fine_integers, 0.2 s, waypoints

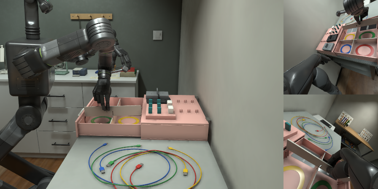R 339 -192 909, 3 -10 -99, -30 -95 9, 0, tips 15 40 124, 24 54 125, 6 55 125, -10 43 56, -21 40 53. L 457 215 1015, 0 0 -100, -57 82 0, 96, tips 15 12 123, 21 -106 124, 4 -106 125, -13 -107 122, -28 -104 102. Base. Camera 263 -1283 1324, 21 93 -31, 98 -22 0
33939,-19209,90900,30113,-4649,700,0,1517,4014,12437,2410,5363,12546,615,5459,12487,-1026,4274,5606,-2109,3961,5273,45728,21516,101529,-9394,29954,-16,9600,1503,1198,12309,2111,-10565,12424,399,-10618,12530,-1256,-10691,12154,-2816,-10437,10222,0,0,0

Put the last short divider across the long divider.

33773,-19152,90067,30117,-4640,694,0,1726,5648,11791,2193,4543,12269,548,4773,12194,-1046,4303,5538,-2138,4119,5180,45688,21498,101517,-9395,29953,-18,9600,1502,1197,12309,2112,-10564,12424,399,-10618,12530,-1256,-10692,12153,-2816,-10436,10223,-56,-3,-2
